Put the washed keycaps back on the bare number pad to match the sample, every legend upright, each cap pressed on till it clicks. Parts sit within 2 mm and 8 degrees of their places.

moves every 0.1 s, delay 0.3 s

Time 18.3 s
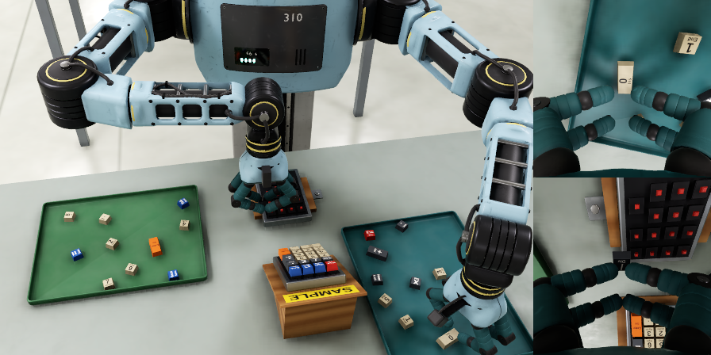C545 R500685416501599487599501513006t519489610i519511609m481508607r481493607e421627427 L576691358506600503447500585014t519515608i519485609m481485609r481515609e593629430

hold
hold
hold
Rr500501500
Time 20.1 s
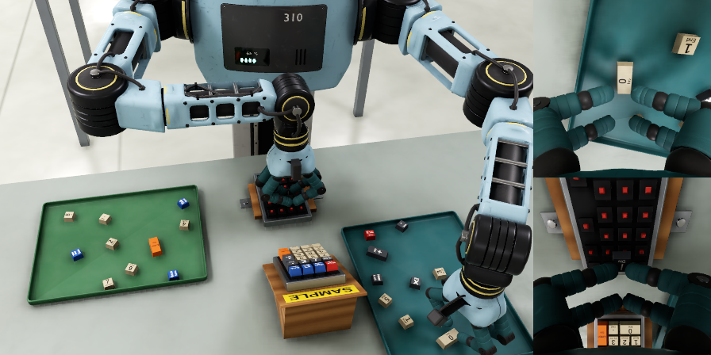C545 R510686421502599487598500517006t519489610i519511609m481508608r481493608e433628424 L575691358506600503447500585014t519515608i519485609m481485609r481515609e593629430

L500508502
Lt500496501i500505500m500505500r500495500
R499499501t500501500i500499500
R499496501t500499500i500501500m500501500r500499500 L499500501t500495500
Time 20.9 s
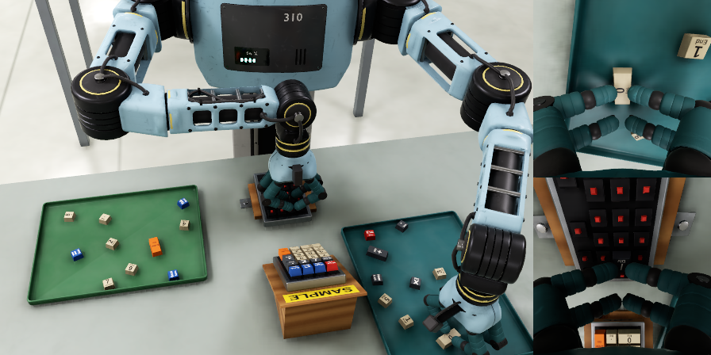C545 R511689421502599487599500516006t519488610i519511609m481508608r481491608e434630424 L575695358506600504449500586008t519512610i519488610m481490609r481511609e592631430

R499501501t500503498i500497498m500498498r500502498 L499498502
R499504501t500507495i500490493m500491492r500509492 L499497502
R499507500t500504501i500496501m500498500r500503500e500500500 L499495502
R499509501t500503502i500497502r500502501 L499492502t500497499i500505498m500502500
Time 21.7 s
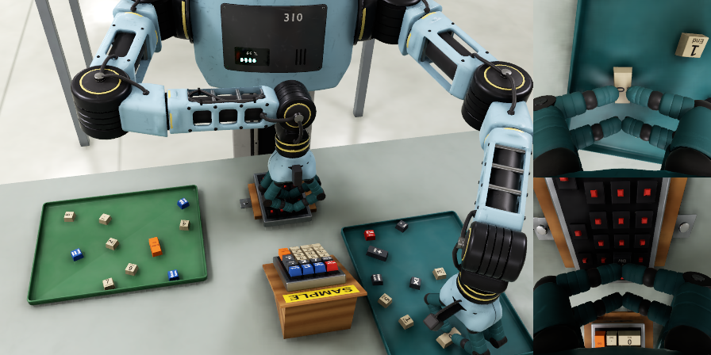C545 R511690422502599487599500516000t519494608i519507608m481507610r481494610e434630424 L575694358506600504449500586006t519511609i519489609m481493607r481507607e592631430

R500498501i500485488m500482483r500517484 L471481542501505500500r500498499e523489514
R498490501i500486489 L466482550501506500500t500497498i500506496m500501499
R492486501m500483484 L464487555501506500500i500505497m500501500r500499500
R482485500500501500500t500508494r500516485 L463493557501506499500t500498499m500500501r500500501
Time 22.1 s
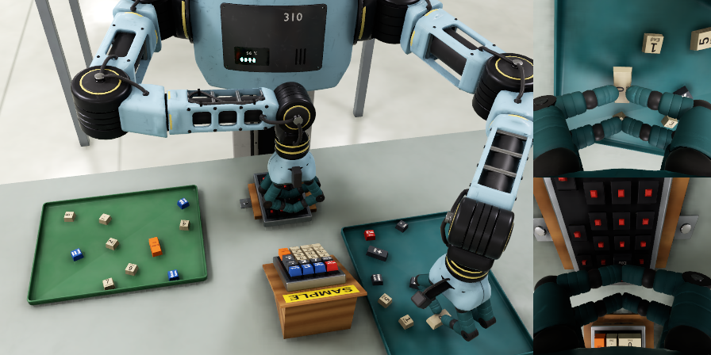C545 R511691422502599488599500516000t519495606i519505606m481505609r481495609e433630424 L570689365506600503451500587005t519511609i519489610m481493607r481506607e597629433

R464490499500502500500t500504496i500491493m500489489r500511490 L462497557501506500500i500504497
R446495497501503500500t500496500i500501499m500501496r500500497 L461498556501506500500r500501500
R428498496501504500500t500491502i500509502m500509500r500491500 L461499556502507500500i500504498m500499500
R416500495502505501500t500491502i500510502m500509500r500490500e423497536 L461499557502507500500t500499499i500503498r500501500
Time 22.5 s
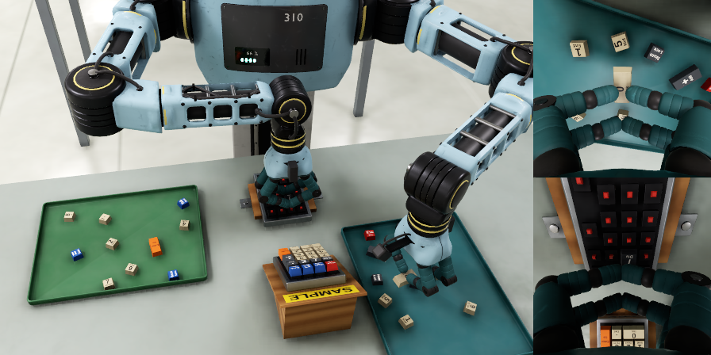C545 R508687422502599487599500516000t519495607i519505607m481505609r481495609e431629424 L559685382507600502457501590005t519511609i519489610m481493608r481507608e605626438

R409500495502506501500i500508502r500492501e421496548 L461500557502507500500
R407500496502506501500m500504501r500496501e423494559 L462500557501506500500
R406500496502506501500 L462500556501506500500t500498499i500504497m500501499r500499499
R406500496502506501500 L462500556501506500500
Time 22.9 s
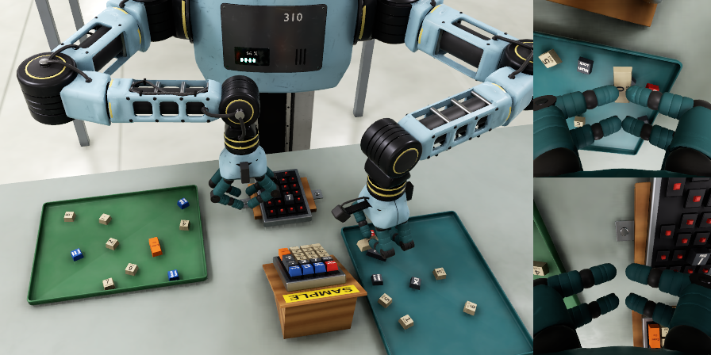C545 R485686419502599488599500512010t519486609i519512608m481512609r481487608e411628431 L546685399507600502464501593005t519511609i519489610m481492608r481508608e607626440

R406500495502506501500 L462500556501507500500t500497499m500502499
R406501495502506501500 L462500556501507500500
R406501495502506502500 L462500557501507500500t500497498e470501480
R407501496502506502500 L463500556501506500500e464501479
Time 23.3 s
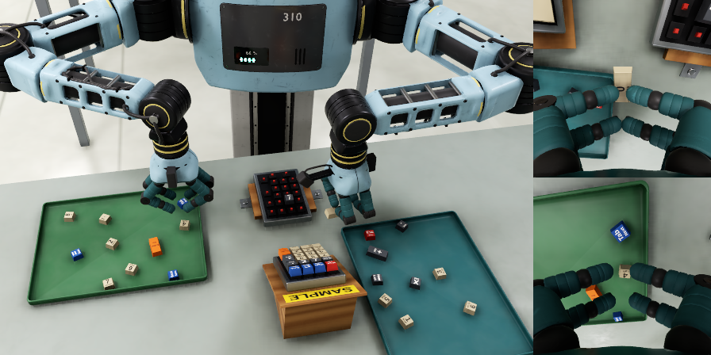C545 R455686417502599490600499505014t519485609i519515609m481515609r481485609e387627452 L534685417508600502470501596005t519511609i519489609m481492608r481507607e604627437

R413505496501506502500e488499553 L466502552501506500500t500498498m500499500e461501480
R422510497501505501500 L470504546501505500500i500503498
R440511498501504501500 L477505535501504500500t500498499r500500501
R458509498 L484504525i500504498
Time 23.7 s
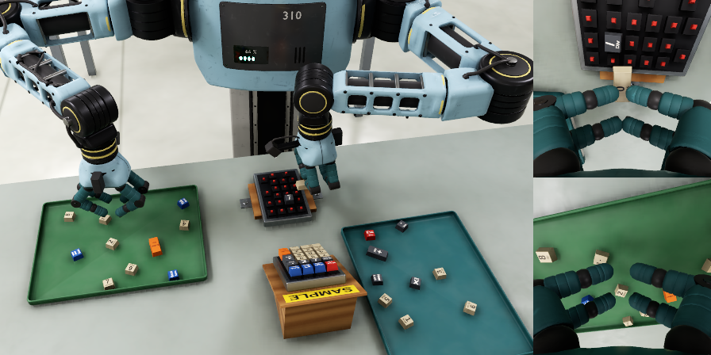C545 R425687415501600492600499499014t519485609i519515609m481515609r481485609e376626475 L521685435509600501478501597005t519511609i519489609m481493607r481507607e595627431

R477505499 L492503515m500501500r500499500
R490502500500501501500 L497501508501501501500t500497498
hold
Lt500498499
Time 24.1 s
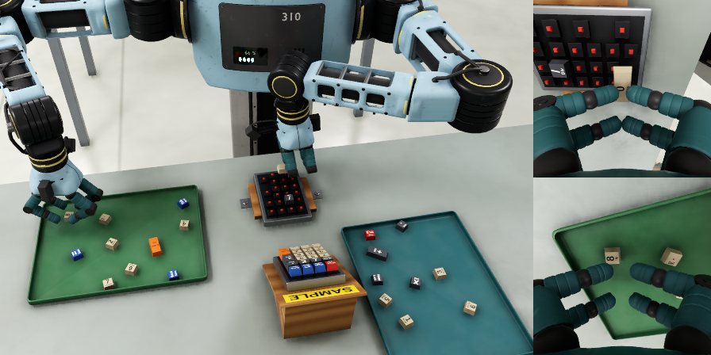C545 R406690414501600493600499495014t519485609i519515609m481515609r481485609e374626487 L514686445509600501482500598005t519511609i519489609m481492608r481507608e583628426

Li500503498r500501500
Lm500499500
hold
hold
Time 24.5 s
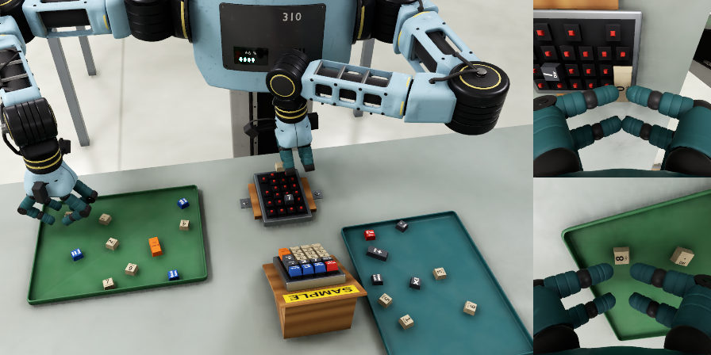C545 R404691414500600493600500494014t519485609i519515609m481515609r481485609e374626487 L513686447509600502483499598005t519511609i519489610m481492608r481507608e582628425

R502499501 L503501500
R503499501
hold
Lm500501500
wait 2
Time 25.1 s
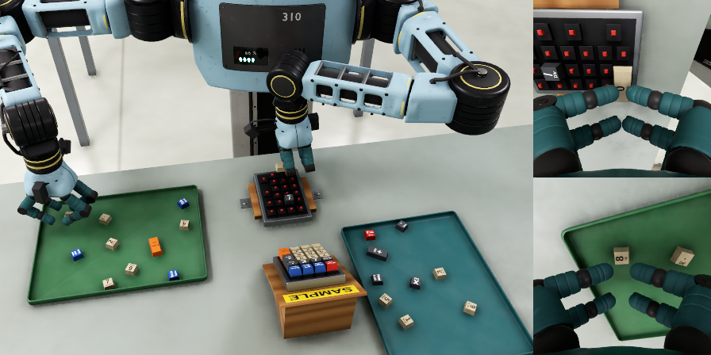C545 R404691414500600493600500494014t519485609i519515609m481515609r481485609e374626487 L513686446509600502483499598005t519511610i519489610m481492608r481508608e582629426

R500505500500498501500 L501504502499499500500
R500510500499497501500 L502508503
R500513501499497501500 L502511503
R500512501 L502510502m500499500
R500508501500499500500
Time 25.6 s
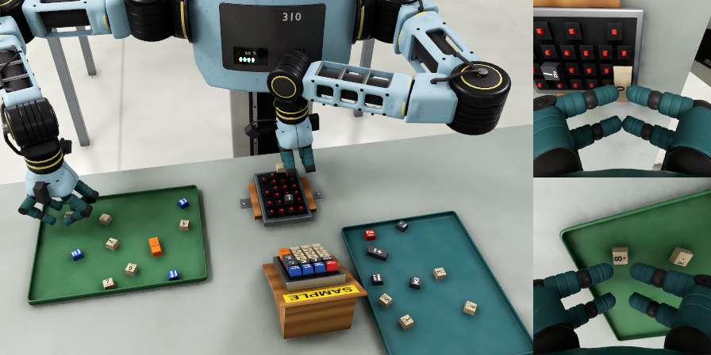C545 R405691414500600493600500495014t519485609i519515609m481515609r481485609e374626487 L514687446509600502482499598005t519511610i519489610m481492608r481508608e583629426

Rt500505500i500495500m500495500r500505500 Lt500499499i500502499
R501501501 L501499501i500501500m500501500
Rt500505500 L501496501t500501500i500499500m500499500r500501500
Rt500501498i500497497m500497497r500503497 L501494501t500503500i500497500m500498500r500503500
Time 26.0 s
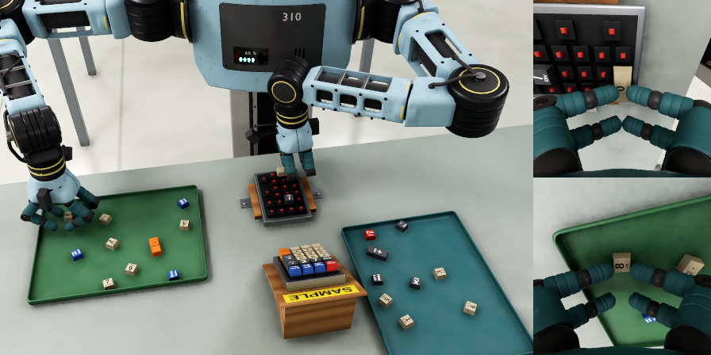C545 R404695414499600493600500497014t519485609i519515609m481515609r481485609e374626487 L514690447509600502482500598005t519511610i519489610m481492608r481508608e583630426

Rt500501498 L501494501t500499500i500501499m500504501r500496501
Rt500503498i500495497m500496498r500503498 L500497501t500499500i500501499m500504501r500496501
Rr500503499 L500499501t500499500i500501500m500504501
R501499501i500495498m500497499r500503499 L500502501t500497498i500505498m500503498r500497498
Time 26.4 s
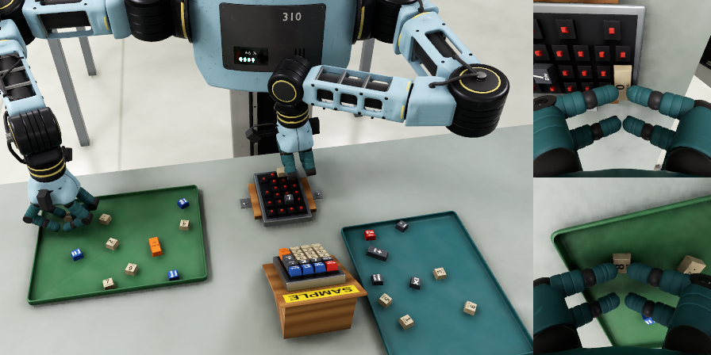C545 R404695414499600493600500498007t519489609i519512609m481510609r481490608e374626487 L514689447509600502482500598007t519512609i519488610m481491608r481509608e583630426

R501498501t500504499m500498499r500503499 L501504501t500492494i500511492m500510491r500490491
R501495501t500504498i500494497m500497498 L501507501t500495500i500505500m500502499r500497499
R501492501t500505497i500493496r500503498 L501509501t500497502i500503502
R506487501500497500500i500492495m500496498r500504498 L501509501t500500502i500499502m500501500r500499500
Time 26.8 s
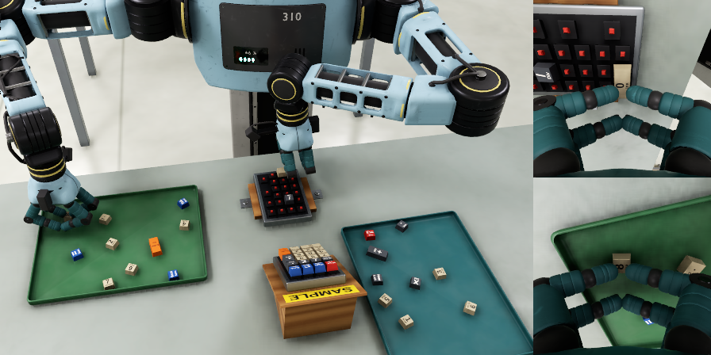C545 R404695414499600493600500498006t519489608i519511608m481507607r481493606e374626486 L514689447509600502482500598004t519511609i519490609m481494610r481507610e582630426

R513484502500494500500 L501508501t500496497i500507495m500509493r500491493
R527482503500488500500i500493496m500497499r500502499 Lt500492493i500513489m500516486r500484486
R540481504500483500500t500504497m500498499 L501505500t500491492i500516487m500518483r500482483
R554482506500476500500t500504498i500494497m500499499r500501500 L501497500t500492494i500515489m500517484r500483484
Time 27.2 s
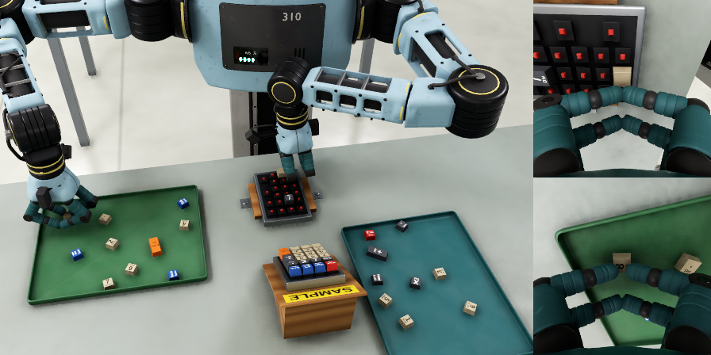C545 R405693414499600493600500498006t519489609i519511609m481506606r481494606e374626487 L514690447508600501482500598000t519506608i519494608m481494610r481506610e583630426

R562483508500472500500i500495497 L502490499t500492495
R567488509500470500500t500503499m500500499r500501500 L506486496500498499500
R570492510500469499500t500502499m500500499r500499500 L513486490500496500500m500516485
R570497511500469499500i500496497m500501500e513498453 L525490478500492500500t500495496i500509492m500511489r500489489
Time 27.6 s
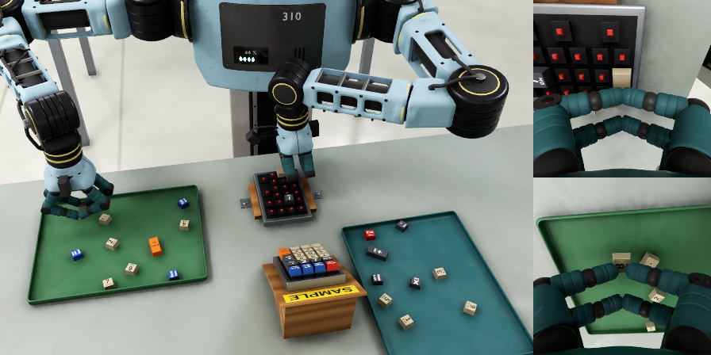C545 R416687415500600493599501515005t519489609i519511609m481506607r481494607e375626483 L514691447508600501482500598000t519505605i519496605m481495609r481505609e583631426

R571499512500469499500e518497449 L537495464500487500500t500503500i500498499m500499497r500500497
R570499512500469499500e523496447 L550498452500483500500t500509502i500490502m500491500r500509500
R569499512500468499500e529498446 L558500443499480500500i500490502m500490501r500509501
R569499512500468499500e533499446 L563500439499479500500i500492502r500508501
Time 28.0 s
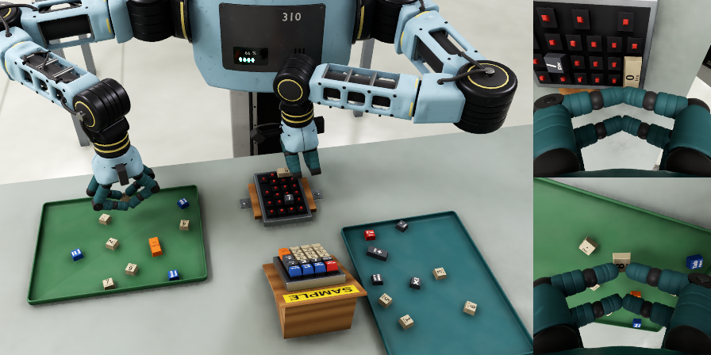C545 R437685418503600493588501547005t519489609i519511610m481507607r481493607e377627470 L517687444508600502478500598000t519506607i519496607m481495609r481505609e587629427

R568500513499468499500m500499500e541499446 L564500437499478500500
R568500513500469499500 L565500436499478500500
R567500513500469499500 L565499435499478499500
R567500513500469499500 L565499435499478499500
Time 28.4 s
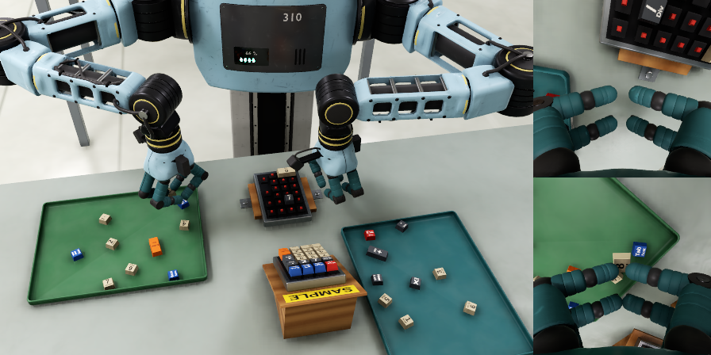C545 R460684421505600495566501575005t519489609i519511609m481508607r481492607e386626453 L534687427507600504459499591011t519514609i519487609m481486609r481513609e605627438

R566500513500469498500 L564499435499478499500
R566500514500469498500 L563500436498478499500
R565500514500469498500 L562501436498478499500
R560501513500471498500 L558505440498480499500
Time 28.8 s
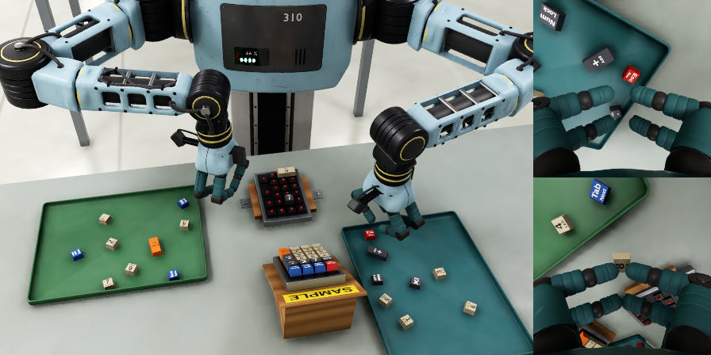C545 R481684425506600497537501593005t519489609i519511609m481507607r481492607e402626436 L555687406506600506438499578013t519515609i519485609m481485609r481515609e614627447

R553503511500474499500e552501484 L551509447498482499500e487501486
R540504509500480499500t500501499 L539510459498486499500
R527504506499486499500 L526508472498490499500
R514502504 L514504485
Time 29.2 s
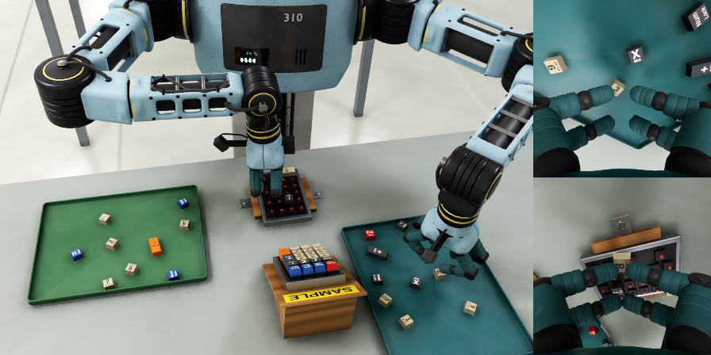C545 R503685430508600500503500600005t519489609i519511609m481507607r481492607e422627427 L575687385504600507421499561013t519515609i519485609m481485609r481515609e613627446

R506501502t500502499 L505502493
Rt500503498i500496497
R500500501500500499500r500501499
hold
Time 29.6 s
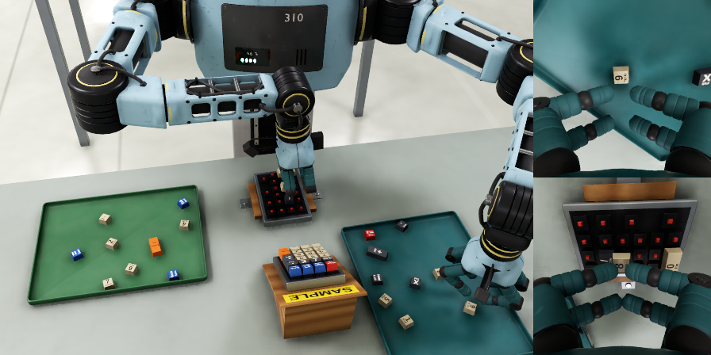C545 R514686432508600501484500599006t519489609i519510609m481507607r481492607e433627424 L586690374503600507413499550013t519515609i519485609m481485609r481515609e610628443

L499499501
hold
Rm500499499r500501500
R497500501 L497498502
hold
R497500501
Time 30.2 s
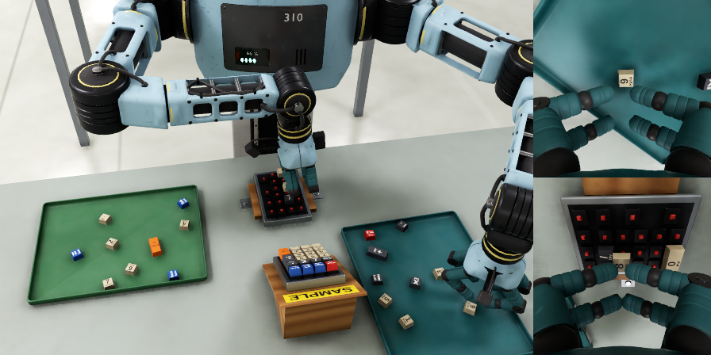C545 R514686432509600501483501599005t519489609i519510609m481507607r481493607e433627424 L586691373504600506413500549013t519515609i519485609m481485609r481515609e609628442

hold
hold
hold
R500505502 L498505502500498500500
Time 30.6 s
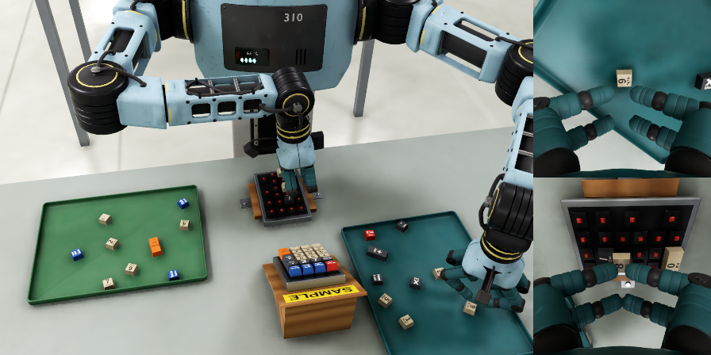C545 R514686432509600501483501599005t519489609i519510609m481507607r481493607e433627424 L586691374504600506413500549013t519515609i519485609m481485609r481515609e609628442

R501510502501499500500 L497511502500496500500
R501512502 L497513502
R500510502 L498512502
R499506501 L499508502
Rt500502499i500497498 Lt500495500i500505500m500505500r500495500
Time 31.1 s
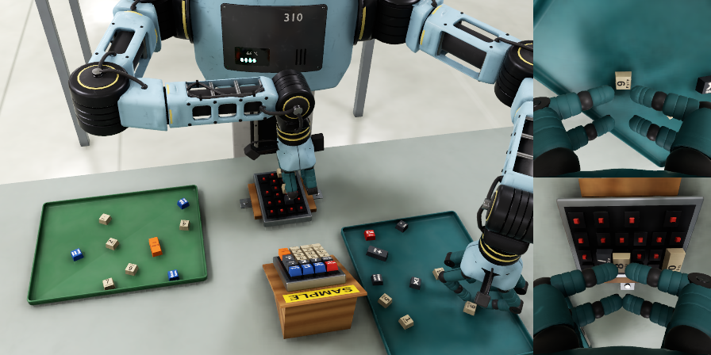C545 R514688432509600502483500599005t519489609i519510609m481507607r481493607e433628424 L585693374503600506412500547013t519515609i519485609m481485609r481515609e609628442

R499499501t500501500i500499500
R499496501t500499500i500501500m500501500r500499500 L499500501m500505500r500495500
R499494501t500497500i500502500m500502500r500498500 Lt500499498i500503497m500503497r500498497
R499494500t500501500i500499500m500497502r500503502
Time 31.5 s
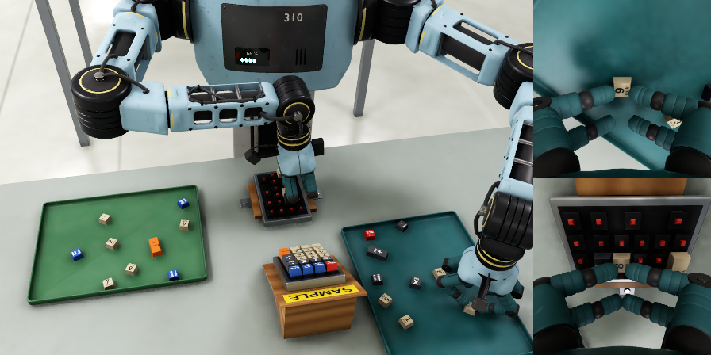C545 R514690433509600502482500598006t519489609i519510609m481507607r481493607e433630424 L585695374503600506411500546009t519512609i519487609m481487609r481513609e609630442

Rt500506497i500493496m500495498r500505498 Lt500497499i500505497m500503498r500497498
R499499500t500505499i500495500m500497501r500503501
R499501501t500505501i500496501m500498501r500502501 L499499502i500505498m500503499r500497499
R499504501t500504502i500497502 L500498501t500497499i500506497r500497499
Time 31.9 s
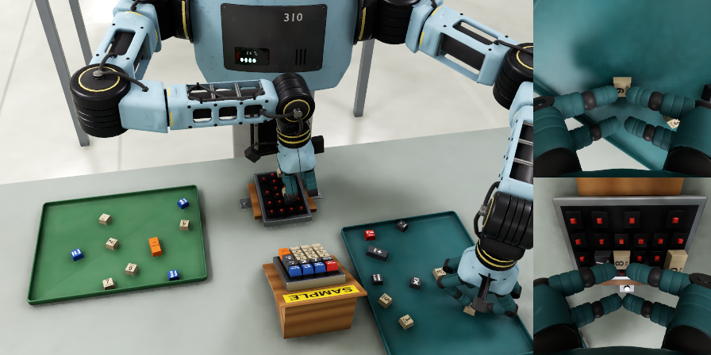C545 R514689432509600502482500598006t519488609i519511609m481507608r481493608e433629424 L585695374503600506411500546006t519511607i519489608m481491607r481510607e609630442

R499507501t500503497i500494496m500493495r500507495 L500495501t500496498i500507496m500503499
R499509501t500508492i500487489m500485488r500515488 L499492502i500508495m500503498r500497498
R499509501t500511489i500482483m500481482r500519482 L494487505500502500500t500495497i500509495m500503498r500497498
R499507501t500511491i500484485m500482483r500518483 L488483509500504500500
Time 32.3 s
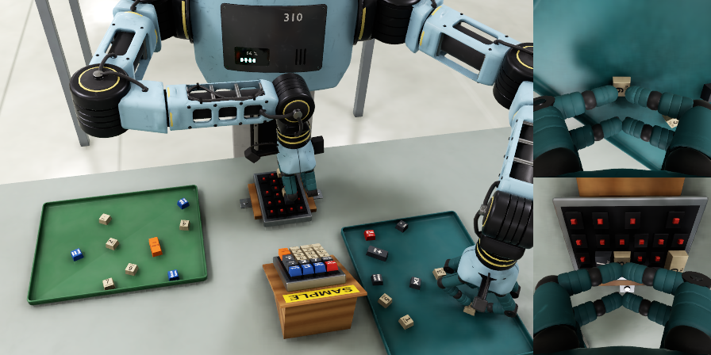C545 R514689432509600502483500598000t519494610i519507610m481506610r481494610e433629424 L585695374503600506411500546006t519510609i519488609m481493606r481507606e609630442

R499506501t500510493i500485488m500483484 L478481517500508500500i500507495m500502499r500498499
R499504501i500485488 L467481526500511500500t500496498i500507496m500501500r500499500
R499498501 L456482535500515500500i500506496m500500501
R498491501500501499500 L448483541501518500500t500497498r500500501
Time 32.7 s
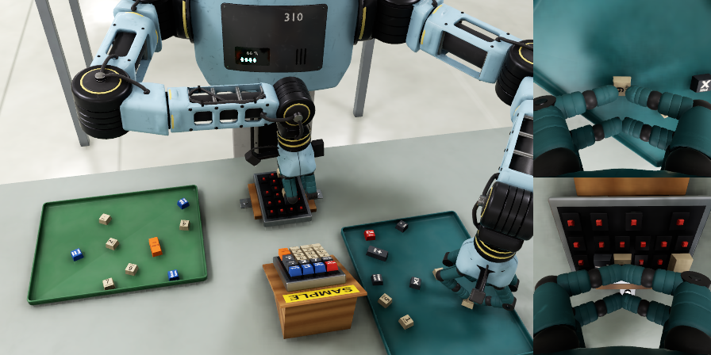C545 R514691432508600502482500598000t519495606i519504606m481505609r481495609e433630424 L583691376503600506413500549005t519511609i519489610m481494606r481506606e610629443

R493487498500504499500 L443487545501519500500i500505497m500499500r500501501
R486485493500509499500r500517484 L441492547501520500500i500504497m500499500
R471490484500518500500t500506495i500490491m500489489r500512489 L441497547501520500500t500498499i500503498r500501501e491497490
R457495475500528500500t500497499i500501498m500500496r500500496 L441499547502521500500m500499501
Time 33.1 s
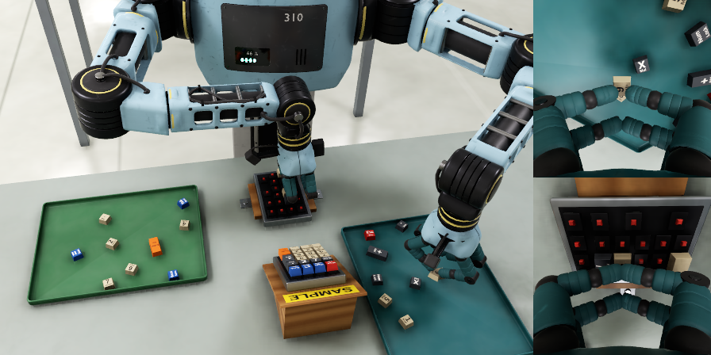C545 R514690432508600502483500599000t519495607i519504607m481505609r481495609e433630424 L570686386505600505422501563005t519510609i519489610m481493607r481507607e612627445

R442498466500537501500t500491501i500509501m500509500r500491500 L440500546502520500500
R432499461500543501500t500491502i500510502m500510501r500490501e442495523 L440499546502520500500r500501500
R425500458500547501500i500508502r500492501e441494529 L440499546501520500500
R422500458500549501500 L440499547501521500500
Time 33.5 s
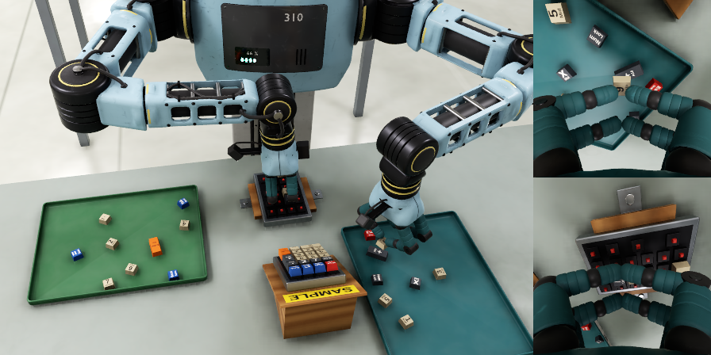C545 R505687426509600500504500600000t519493607i519506607m481506608r481494608e425628426 L551685400506600504438501578005t519510609i519489610m481492608r481508608e610626443

R420501458500549501500 L440500547501521500500
R420502459500548502500 L441500546501520501500
R425506462500545502500 L444501542501519501500
R433510466500541502500 L451503538501517501500
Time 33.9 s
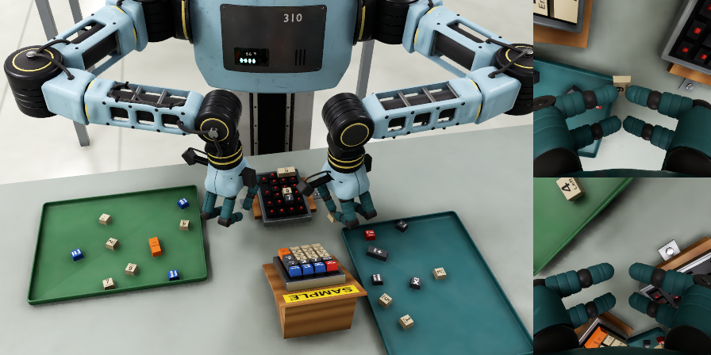C545 R481687412508600496553499585013t519485609i519514609m481515609r481485609e406627434 L532684415508600503457501590005t519510609i519489610m481492608r481509608e602626436

R448510475500532501500 L462504530500513501500
R464508483500522501500 L474504521500509501500
R480504491500512501500 L486503512
hold
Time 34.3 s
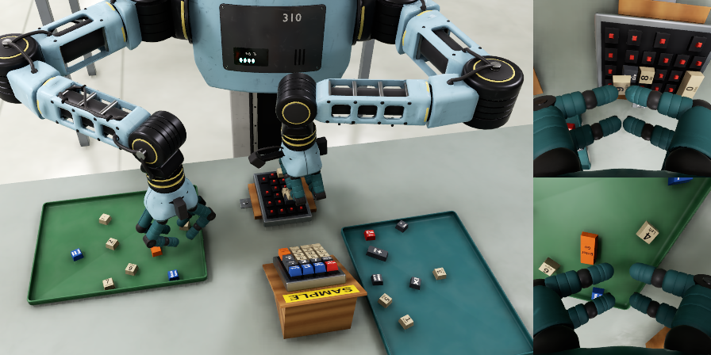C545 R457689400504600494587499549014t519485609i519515609m481515609r481485609e393628445 L514685428509600502477500597005t519510609i519489610m481492608r481509608e587627427

L499501503
R500500500
hold
hold
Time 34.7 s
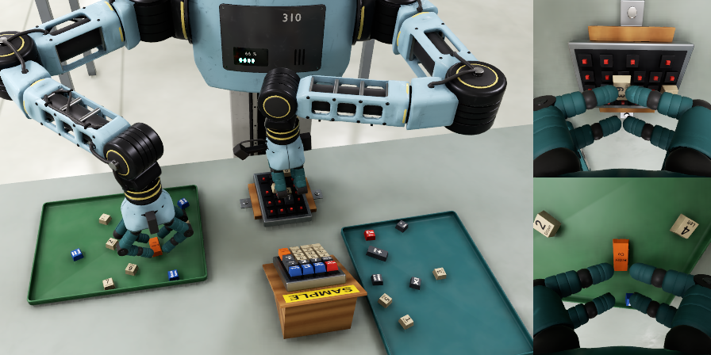C545 R450690396503600494593500536014t519485609i519515609m481515609r481485609e390628448 L509686431508600501482500598005t519510609i519489610m481492608r481509608e580628425

hold
hold
R503499501 L502500500
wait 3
L501500501
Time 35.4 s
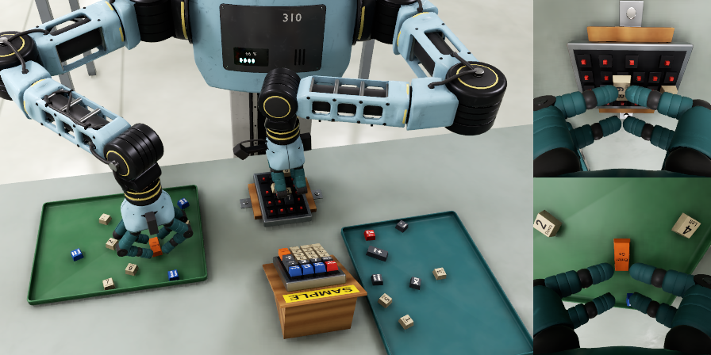C545 R450691396503600493593500536014t519485609i519515609m481515609r481485609e390628448 L509686431508600501482500598005t519510609i519489610m481492608r481509608e580628425

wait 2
L502505502500501500500
R501501501 L503510503
R500506501500501500500 L503512503
R499511501500502500500e501501499 L502510502
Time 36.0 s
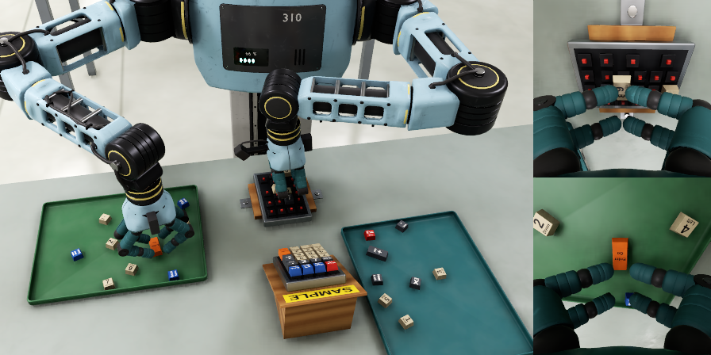C545 R451690396503600493593500536014t519485609i519515609m481515609r481485609e390628448 L509686431508600501482500598005t519510609i519489610m481492608r481509608e581628425

R498513501 L501507502
R499512501 Lt500499499
R500508501 L501499501i500501500
Rt500505500i500495500m500495500r500505500 L501496501t500501500i500499500m500499500r500501500
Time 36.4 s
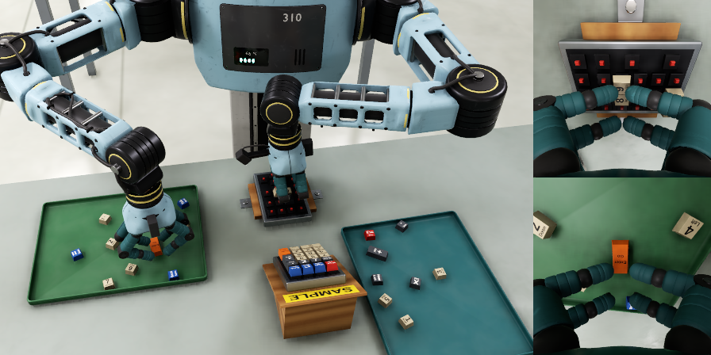C545 R450693396502600494594500535014t519485609i519515609m481515609r481485609e390629448 L510690432508600502483500599005t519510609i519489610m481492608r481509608e581630425

R501501501 L501495501t500503500i500497500m500497500r500503500
Rm500495500r500505500 L500495501t500500501i500501499m500504501r500496501
Rt500502497i500497497m500497497r500502497 Lt500499500i500501500m500504501r500496501
R500501501 Lt500499500i500501500
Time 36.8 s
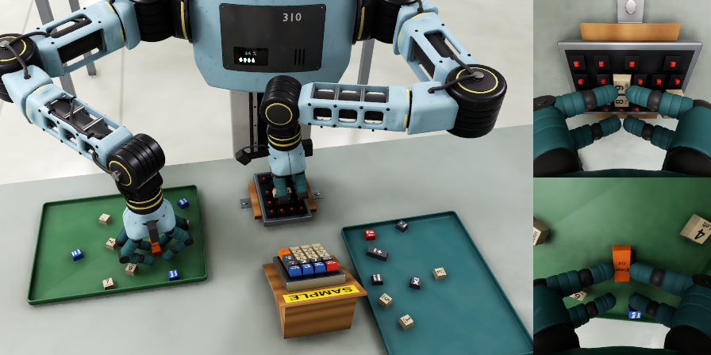C545 R450695396503600494594500534010t519487610i519513609m481513609r481487609e390629448 L510690432508600502483500599006t519511609i519488610m481491608r481509608e581630425

Rt500504497i500494496m500497497r500503498 L500501500t500497498i500504498m500503498r500498498
Rt500503500i500496499 L501503501t500493495i500511493m500509492r500491493
R501499501i500495499 L501507501t500495500i500505500m500502500r500497500
R501498501t500503499i500495498m500498500r500502500 L501509501t500497502i500503502
